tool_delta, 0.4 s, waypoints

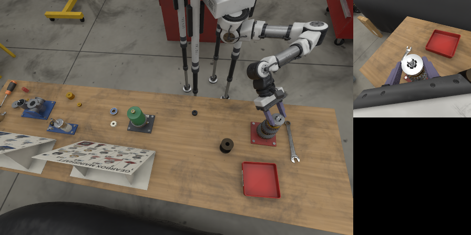R 349 725 311, 42 64 -64, -84 1 -54, 52. Base. Camera 1715, -9 90 42, 99 10 0

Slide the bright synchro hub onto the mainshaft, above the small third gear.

R490500508500500500490
